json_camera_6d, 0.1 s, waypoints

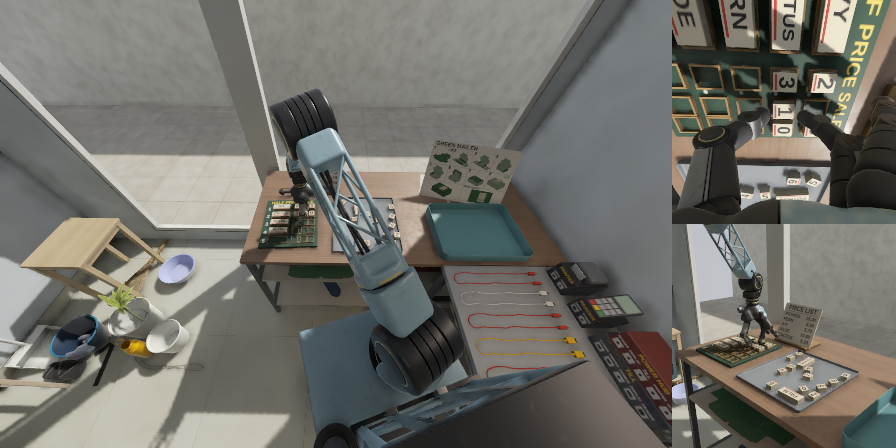R -161 -71 1149, 0 60 80, -2 -80 60, 36, tips 0 -31 176, 30 115 165, 0 28 178, -30 114 166. Camera 908, 0 -62 -78
{"arm": {"position": [-0.161, -0.071, 1.149], "rotation": [-1.000, 0.017, -0.018, -0.024, -0.803, 0.596], "gripper": 0.036, "thumb": [0.000, -0.031, 0.176], "index": [0.030, 0.115, 0.165], "middle": [0.000, 0.028, 0.178], "ring": [-0.030, 0.114, 0.166]}}

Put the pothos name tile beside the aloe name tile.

{"arm": {"position": [-0.115, -0.090, 1.138], "rotation": [-0.976, -0.174, 0.134, 0.220, -0.785, 0.579], "gripper": 0.038, "thumb": [0.000, -0.032, 0.176], "index": [0.030, 0.123, 0.158], "middle": [0.000, 0.029, 0.178], "ring": [-0.030, 0.123, 0.159]}}
